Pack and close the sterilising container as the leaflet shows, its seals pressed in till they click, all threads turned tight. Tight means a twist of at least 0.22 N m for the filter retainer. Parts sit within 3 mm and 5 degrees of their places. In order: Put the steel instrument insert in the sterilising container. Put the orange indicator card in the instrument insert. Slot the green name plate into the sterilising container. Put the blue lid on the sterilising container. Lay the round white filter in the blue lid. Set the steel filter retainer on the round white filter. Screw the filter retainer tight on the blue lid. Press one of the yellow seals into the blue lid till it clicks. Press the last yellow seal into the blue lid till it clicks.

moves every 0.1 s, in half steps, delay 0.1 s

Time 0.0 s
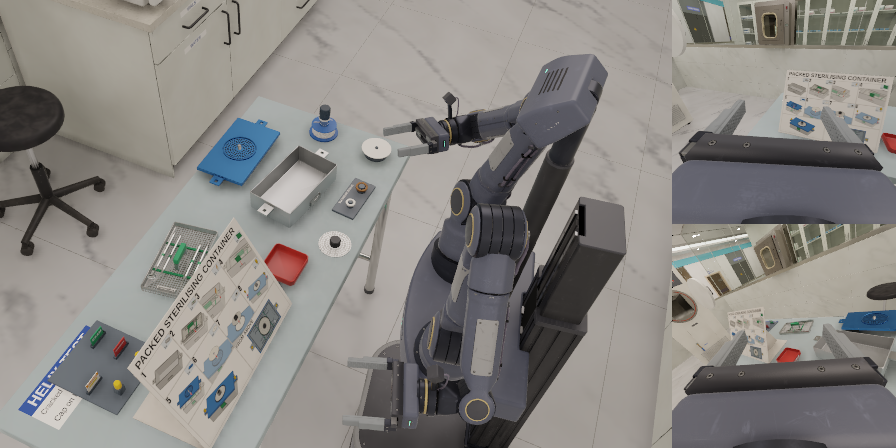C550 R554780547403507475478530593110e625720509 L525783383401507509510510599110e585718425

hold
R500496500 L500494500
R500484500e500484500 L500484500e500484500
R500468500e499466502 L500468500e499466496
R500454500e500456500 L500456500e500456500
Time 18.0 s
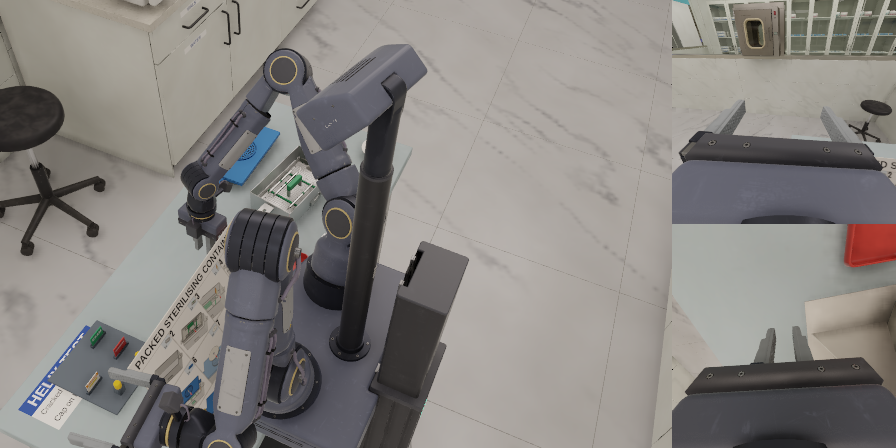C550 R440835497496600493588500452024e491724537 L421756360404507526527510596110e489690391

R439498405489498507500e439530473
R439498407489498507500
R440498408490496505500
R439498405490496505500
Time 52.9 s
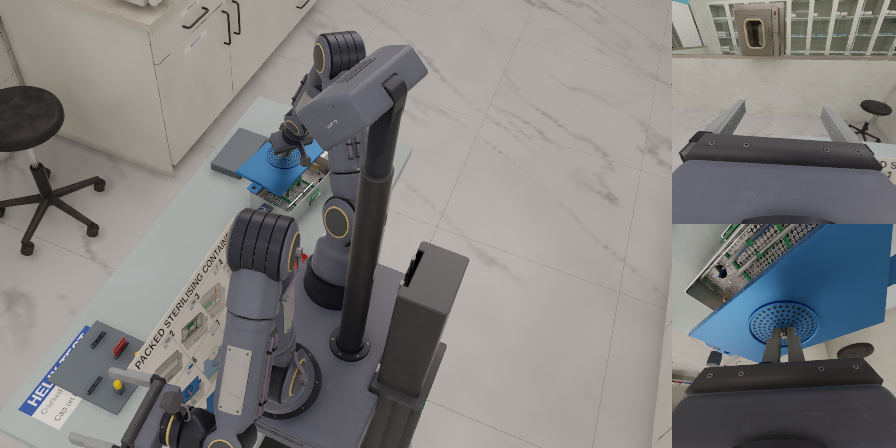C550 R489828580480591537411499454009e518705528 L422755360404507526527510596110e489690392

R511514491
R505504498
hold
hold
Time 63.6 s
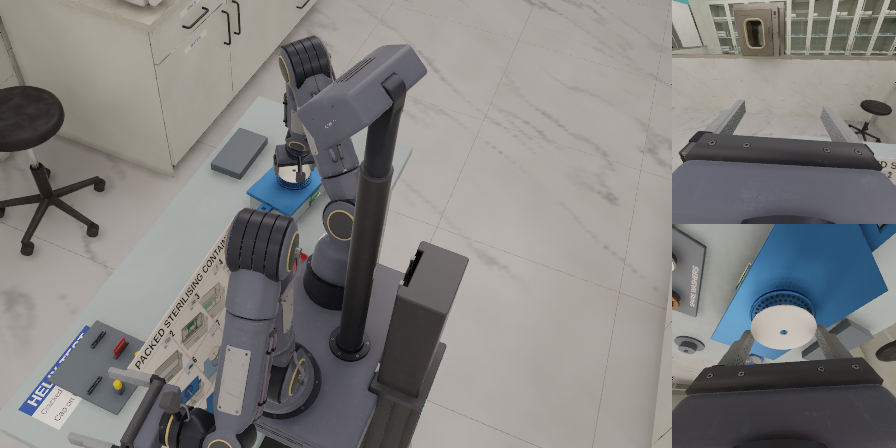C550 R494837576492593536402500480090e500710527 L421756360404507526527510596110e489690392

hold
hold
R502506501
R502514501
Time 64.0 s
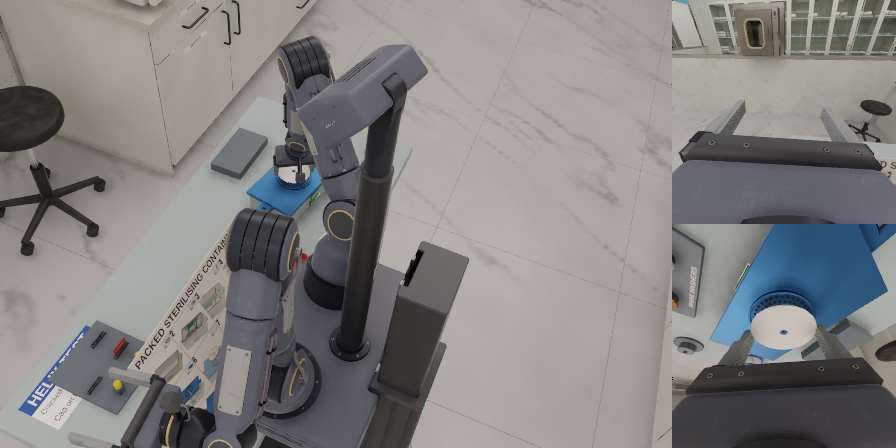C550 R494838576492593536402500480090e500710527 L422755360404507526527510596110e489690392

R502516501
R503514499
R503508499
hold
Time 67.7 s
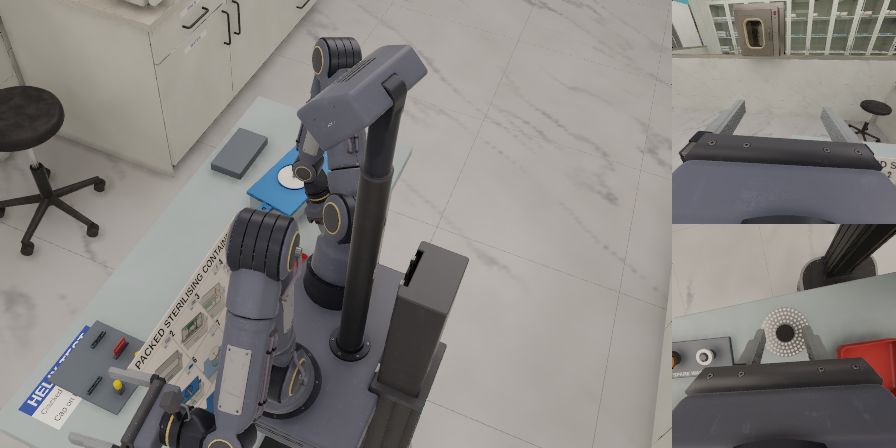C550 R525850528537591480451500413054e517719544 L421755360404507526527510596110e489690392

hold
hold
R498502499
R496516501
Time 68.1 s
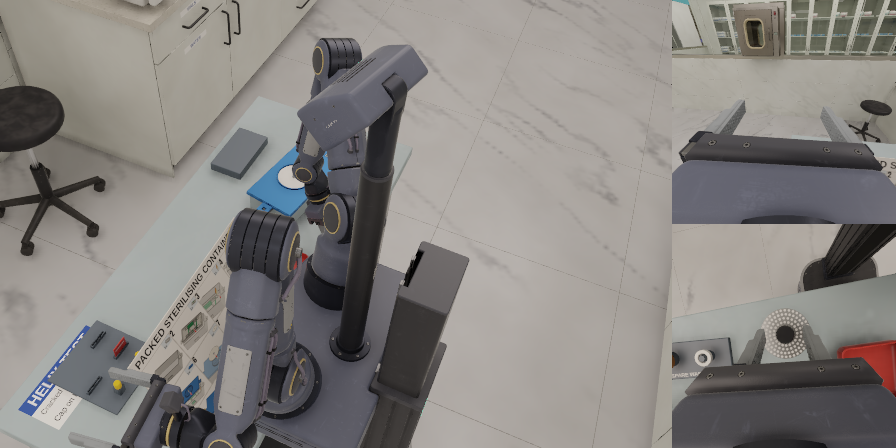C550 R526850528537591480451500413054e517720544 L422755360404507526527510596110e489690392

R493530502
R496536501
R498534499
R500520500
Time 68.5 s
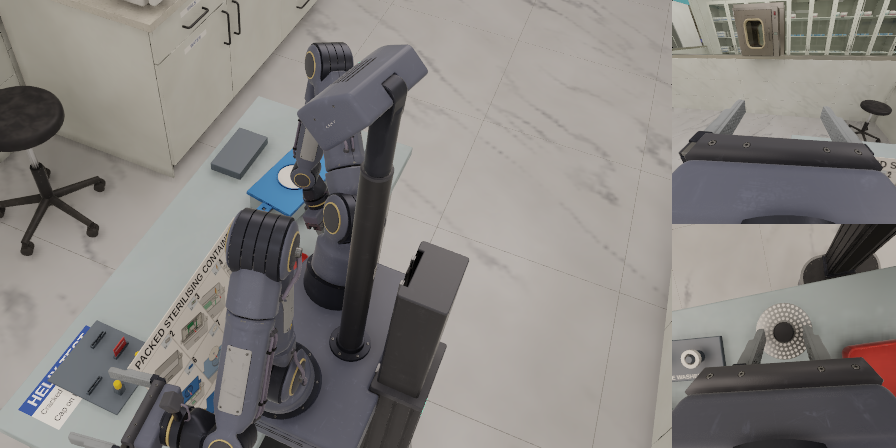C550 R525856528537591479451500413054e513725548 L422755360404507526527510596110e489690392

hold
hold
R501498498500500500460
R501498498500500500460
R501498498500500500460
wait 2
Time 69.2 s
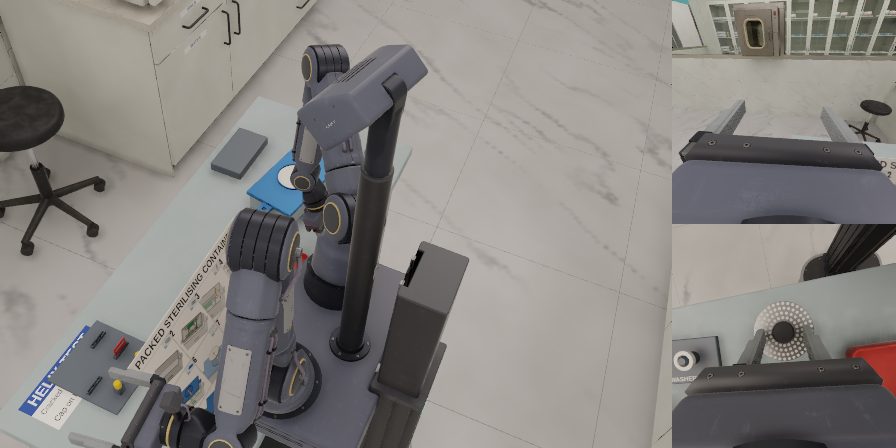C550 R524858528537591479451500413054e511728549 L422755360404507526527510596110e489690392

R503500499500500500460
R501500498500500500471
hold
hold
hold
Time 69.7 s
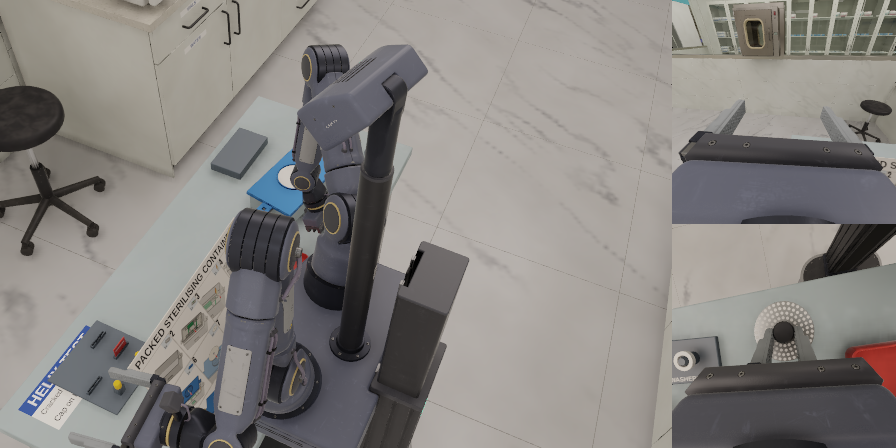C550 R524858528537591479451500413029e511728549 L422755360404507526527510596110e489690392

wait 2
R502480501500494500500
R501458503500486500500
R497436509500468500500
R491422520500448500500
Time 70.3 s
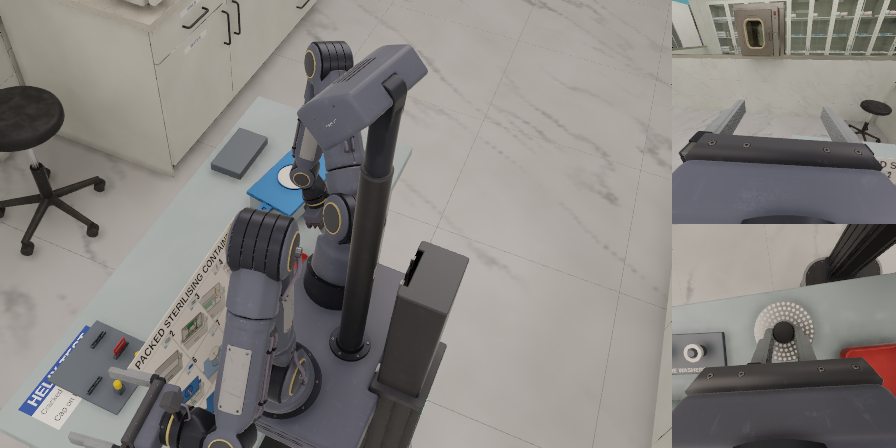C550 R524852529538591482458500409029e513724546 L422755360404507526527510596110e489690392

R483420532500438500500
R474428544501438498500
R468440557501438498500
R460450567500436500500
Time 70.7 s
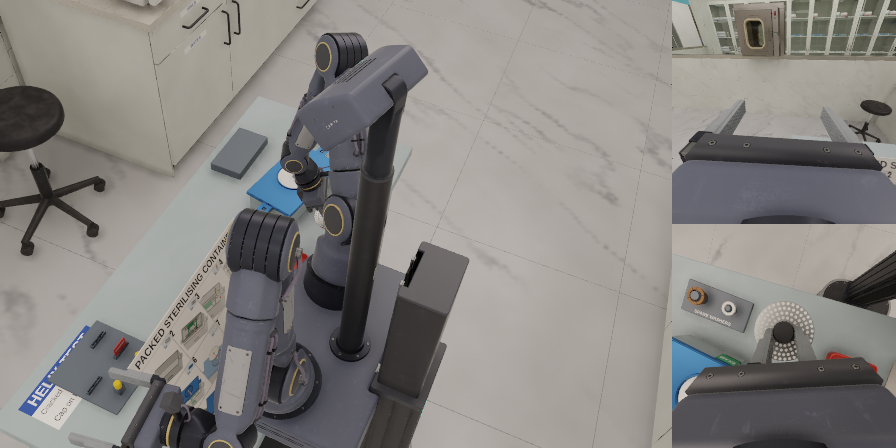C550 R520836537542591501502500400029e519710535 L422755360404507526527510596110e489690392

R457460572500436500500
R453466575502436501500
R451474574502438501500
R451480576500438500500
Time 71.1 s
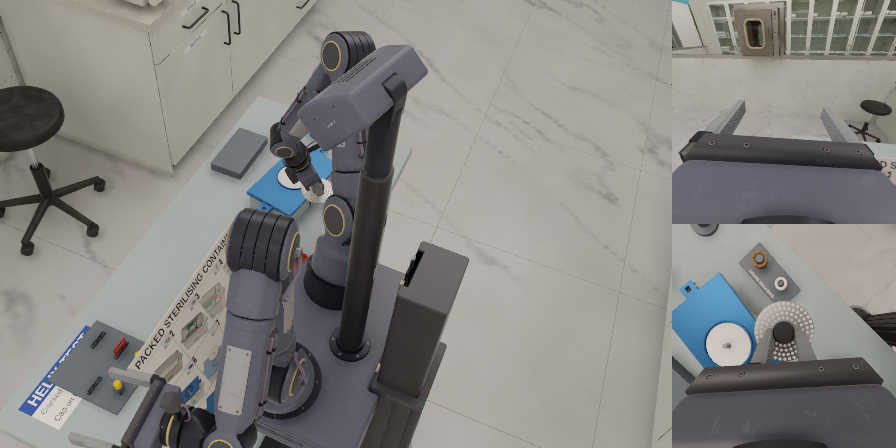C550 R510828552537591520547500412029e522706530 L422755360404507526527510596110e489690392

R448490577500436500500
R450502574502438501500
R455522565502440501500
R463538553500444500500
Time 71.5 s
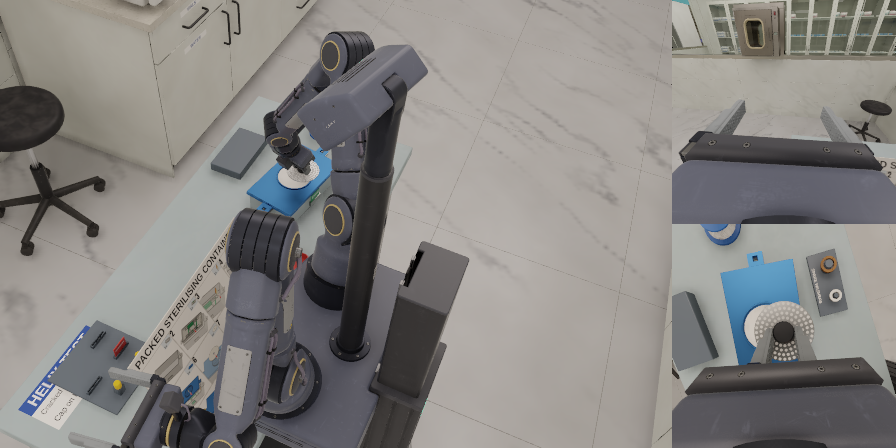C550 R499828569524590535582500442029e522707531 L422755360404507526527510596110e489690392

R476540532500456500500e490528530
R491532514500470500500
R497518501501484503500
hold
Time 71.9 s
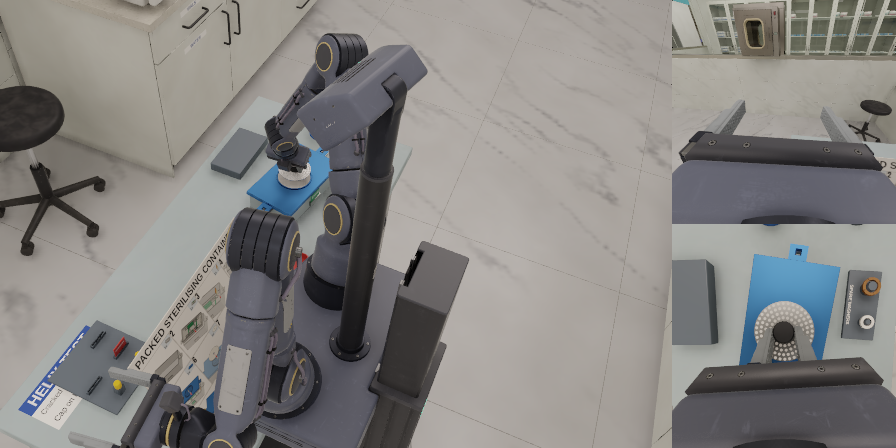C550 R495835575514590540595500468029e519712537 L422755361404507526527510596110e489690392

R501500496500500500500
hold
hold
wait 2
R503504499
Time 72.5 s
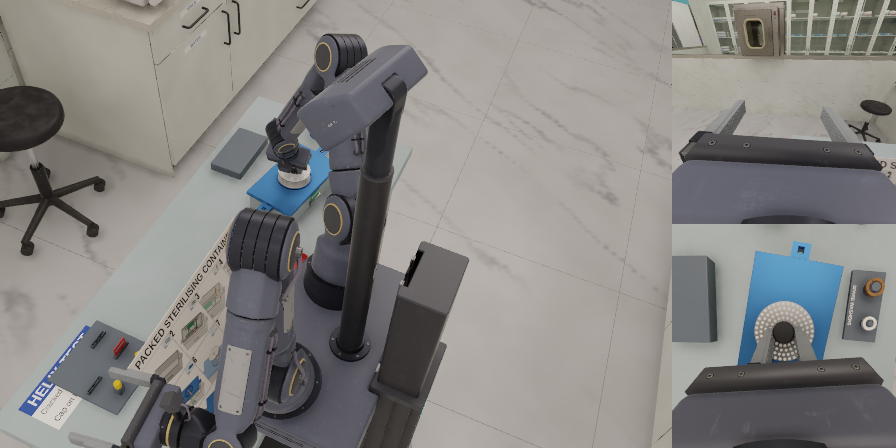C550 R495836575513591540595500469029e519713537 L422755360404507526527510596110e489690392

R503510497
R503514497
R501512498
R501510498
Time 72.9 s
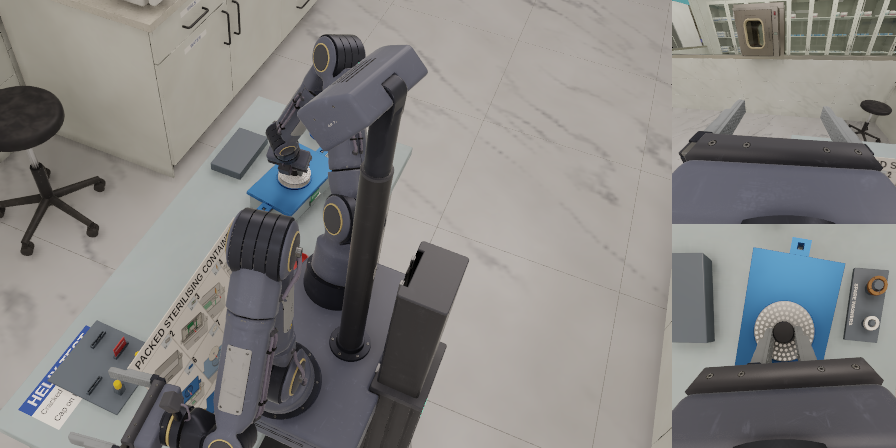C550 R495838575513591540595500469029e518714539 L422755360404507526527510596110e489690392

R503508499
R503504499
hold
hold
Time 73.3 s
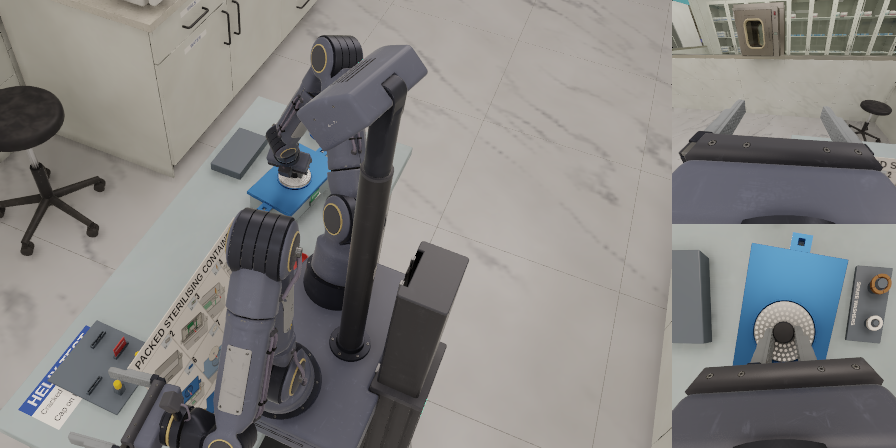C550 R495840575513591540595500469029e517715540 L422755360404507526527510596110e489690392

R501500498500500500513
hold
R500498500
hold
hold
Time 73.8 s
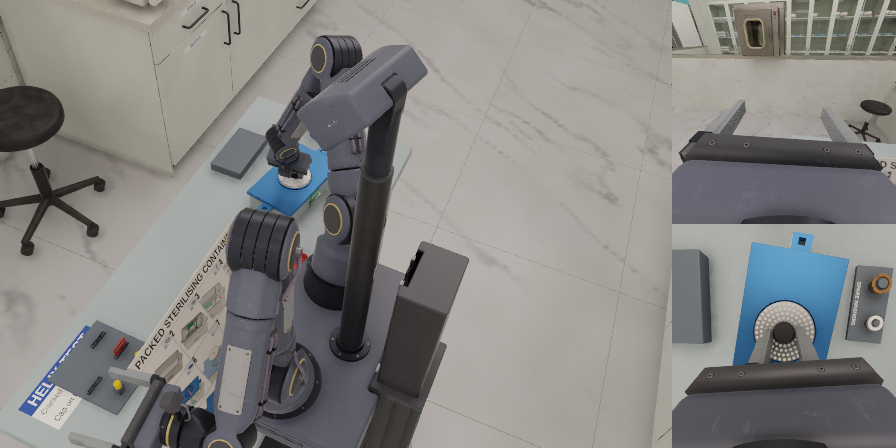C550 R495840575513591540595500469040e517715540 L422755360404507526527510596110e489690392

hold
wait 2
R503500499488500504500
R503500499472500507500
R504500501462500512500e562508517
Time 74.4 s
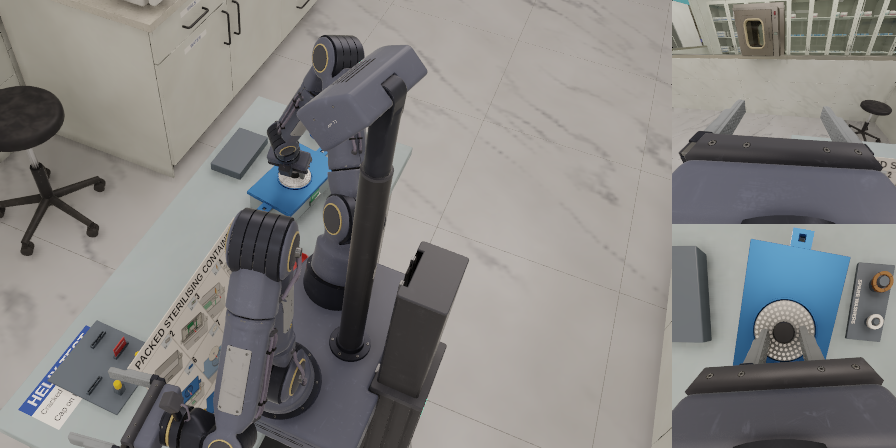C550 R495840575512593535595500469042e518715540 L421756360404507526527510596110e489690392

R502498501457500515500
R503498499459500514500
R499498497466500512500
R497498497480500508500
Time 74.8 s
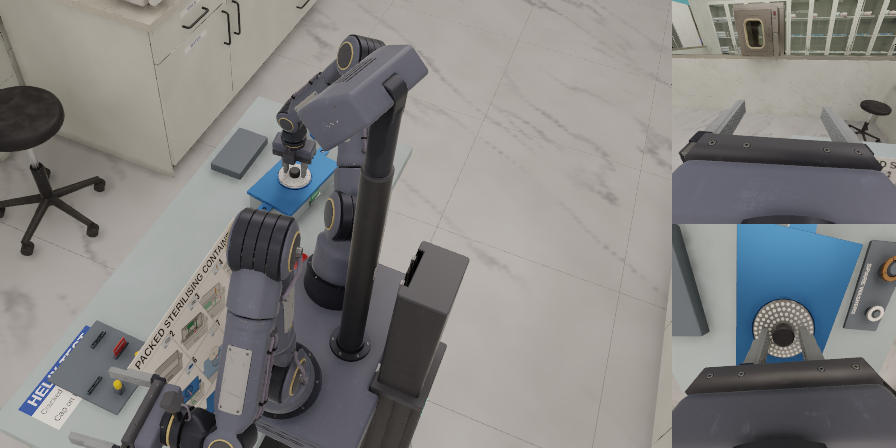C550 R495840575503600506595500469042e531718544 L422755360404507526527510596110e489690392

R499498497
hold
R501498498500498500500
hold
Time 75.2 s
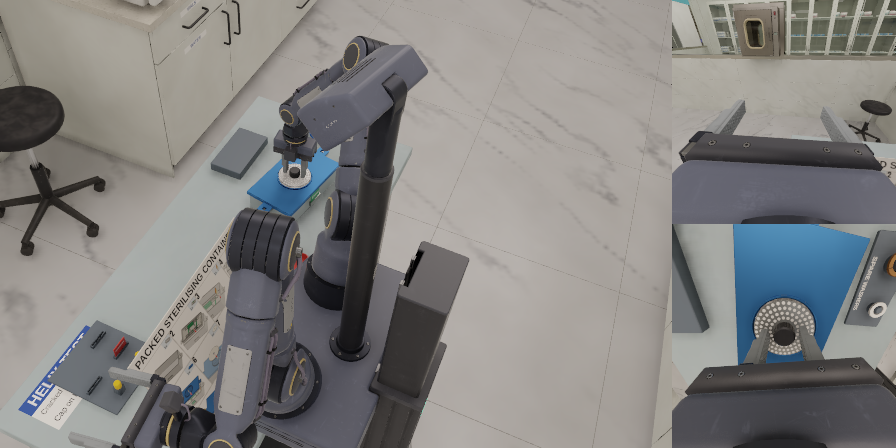C550 R495840575500600500595500469042e534720546 L422755360404507526527510596110e489690392

R501498498
R501498498500474500500
R501498498500432500500
R503498499500406500500
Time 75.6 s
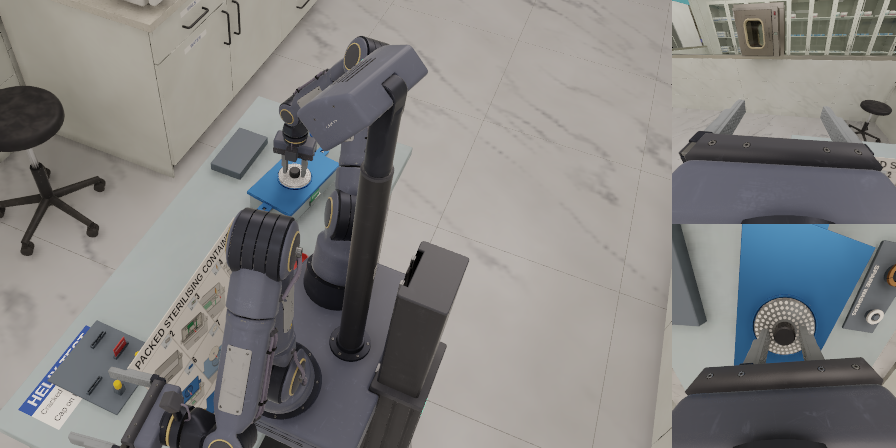C550 R495840575500600500599500484042e535721546 L422755360404507526527510596110e489690392

R503498499500400500500
R501500498500398500500
R501500498500396500500
R501498498500424500500
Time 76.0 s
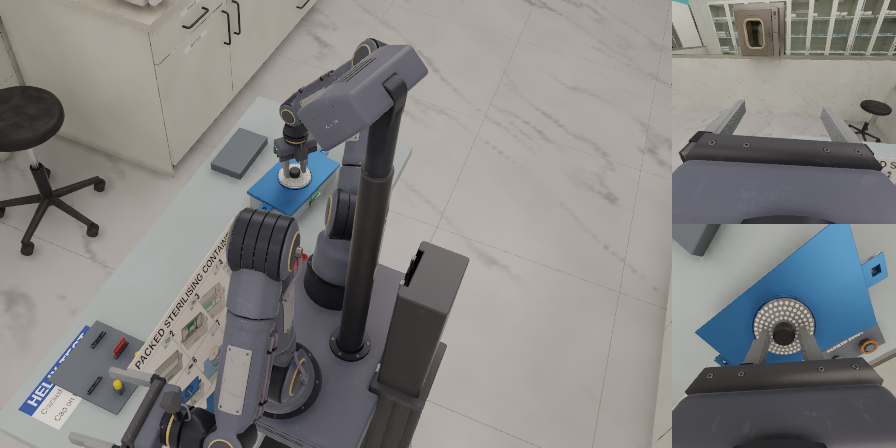C550 R495840575500600500584500555042e540723548 L422755360404507526527510596110e489690392

R501498498500464500500
hold
R501498498502500501460
R501498498502500501460
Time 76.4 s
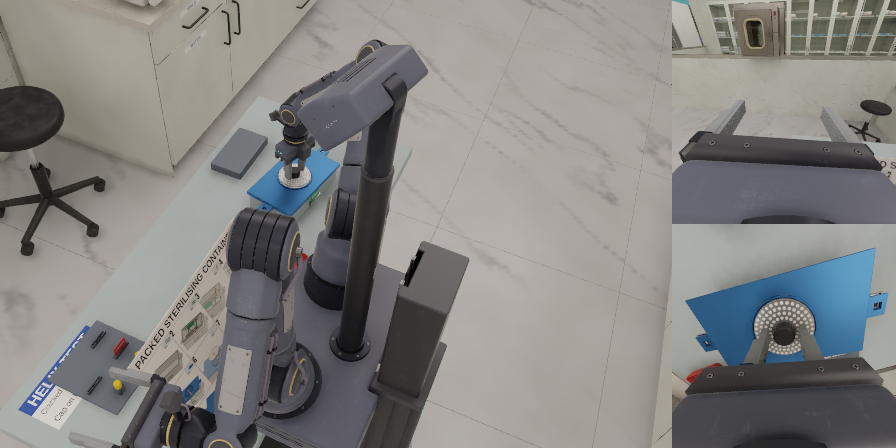C550 R495840575500600500567500574042e542725548 L422755360404507526527510596110e489690392

R501498498500500500460
R500498500500500500466
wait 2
R501498498
hold
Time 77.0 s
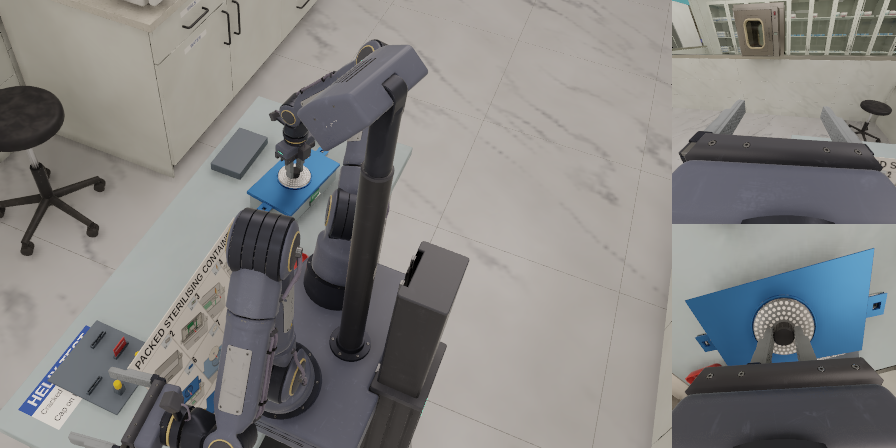C550 R495840575500600500567500574029e541724548 L422755360404507526527510596110e489690392

hold
R501500498500510500500
R501502498500542500500
R501504498500576500500
R501504498500592500500
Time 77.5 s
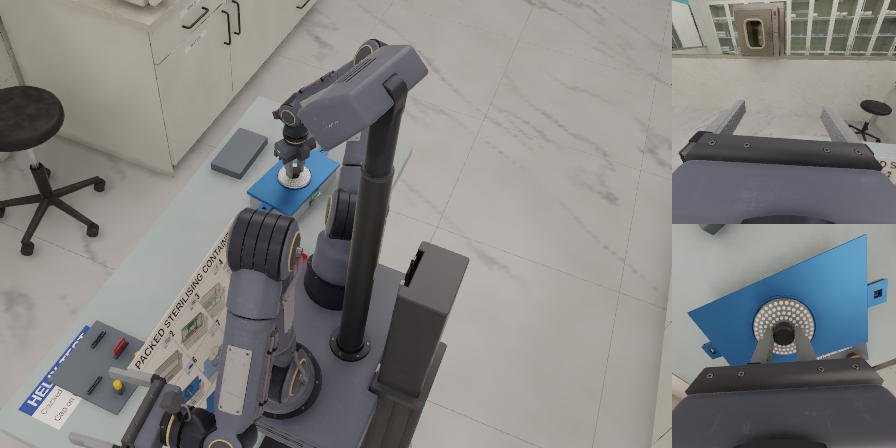C550 R495840575500600500580500560029e541724548 L422755360404507526527510596110e489690392

R501504498500596500500
R501504498500596500500
R501506498500594500500
R501506498499594502500
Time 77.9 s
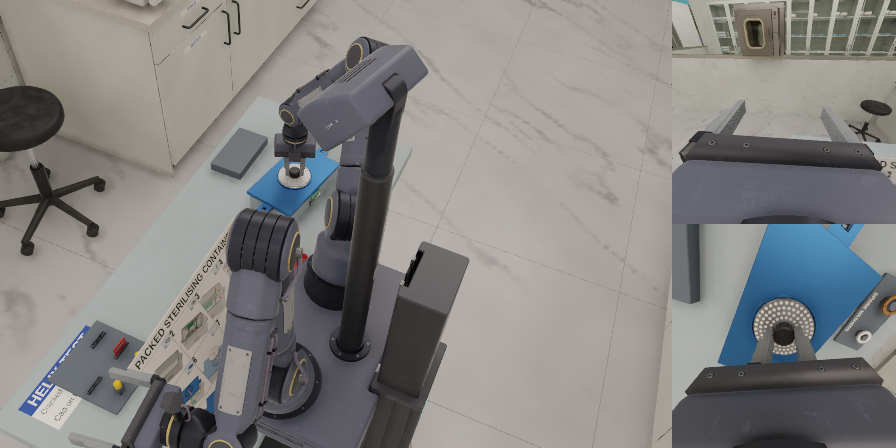C550 R495840575500600500600500493029e536721547 L422755360404507526527510596110e489690392

R501504498499594502500
R501504498500596500500
R501506498500596500500
R503506499500596500500
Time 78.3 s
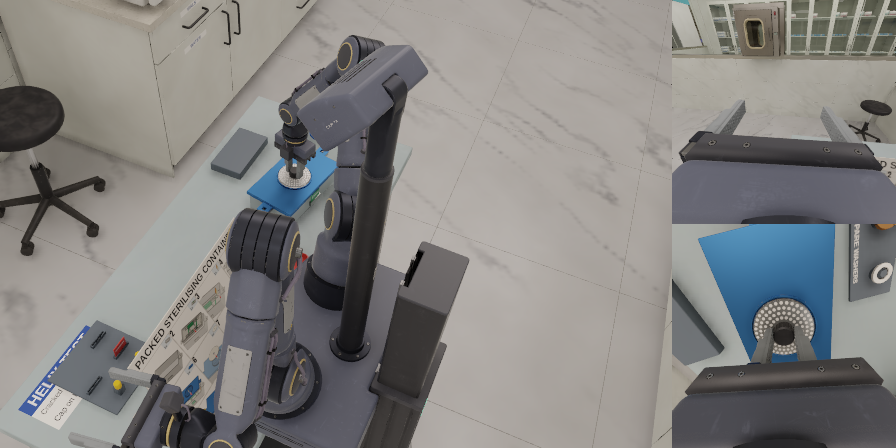C550 R495840575500600500573500431029e531719545 L422755360404507526527510596110e489690392

R503504499500596500500
R503506499500596500500
R501506498500596500500
R501506498500596500500
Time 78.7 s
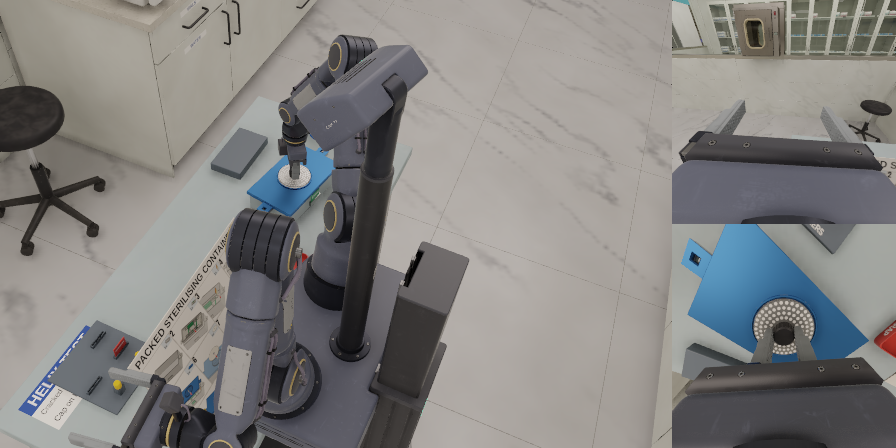C550 R495840575500600500511500401029e526717543 L422755360404507526527510596110e489690392

R501504498502594501500
R503504499502596501500
R503506499500594500500
R501506498500594500500
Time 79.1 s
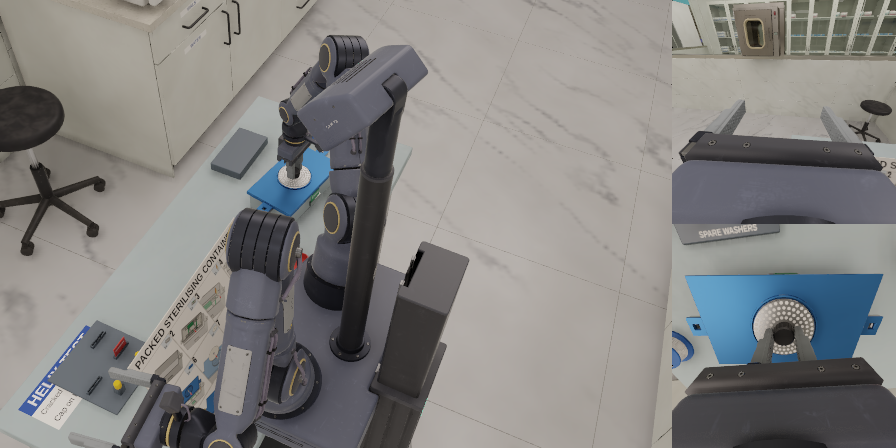C550 R495840575500600500445500417029e521716541 L422755360404507526527510596110e489690392

R501504498500596500500
R501504496500594500500
R501506496500594500500
R501506496500594500500
